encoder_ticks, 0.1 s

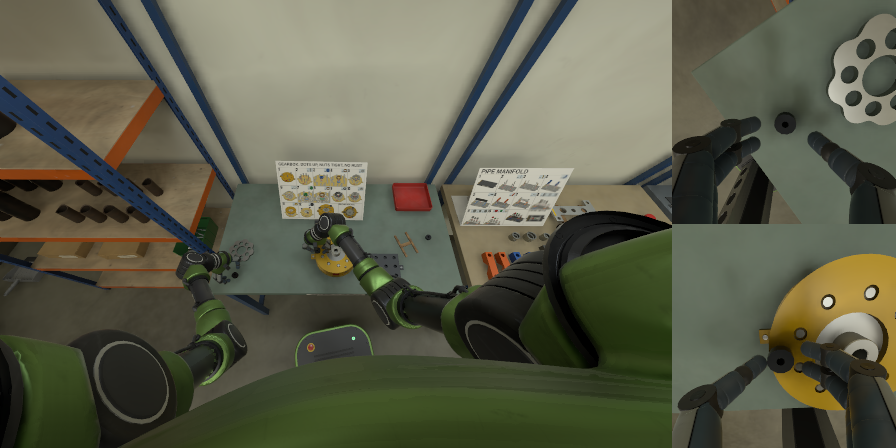R joints -20 10 72 37 -68 107, 500 -6 911, -2 -2 -100, -13 -99 2, 35, tips 0 -27 145, 12 26 146, -12 26 146. L joints 30 7 70 39 -70 94, 480 380 871, -3 3 -100, 71 -70 -5, 48, tips 0 33 145, 12 -32 146, -12 -32 146. Torso joints 839. Base. Head -11 60. Camera 99 -11 1828, 49 -9 -87, -19 -98 0
1823,2164,2871,2472,1276,3270,35,0,-27,145,12,26,146,-12,26,146,2385,2129,2841,2486,1250,3120,48,0,33,145,12,-32,146,-12,-32,146,839,0,0,2048,1927,2732

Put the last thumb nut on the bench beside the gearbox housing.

1781,2106,2939,2304,1491,3682,30,0,-23,145,12,21,146,-12,22,146,2385,2130,2840,2486,1250,3120,48,0,34,145,12,-32,146,-12,-32,146,839,0,0,2048,1927,2732
